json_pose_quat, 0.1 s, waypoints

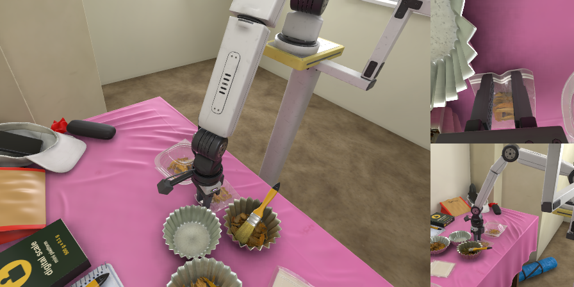R 566 134 13, 0 0 -100, -15 -99 0, 18. Camera 829 402 523, -55 -53 -65, -75 66 10
{"arm": {"position": [0.566, 0.134, 0.013], "rotation": [0.001, 0.997, -0.075, 0.002], "gripper": 0.018}}

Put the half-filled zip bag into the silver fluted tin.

{"arm": {"position": [0.566, 0.134, 0.012], "gripper": 0.017}}
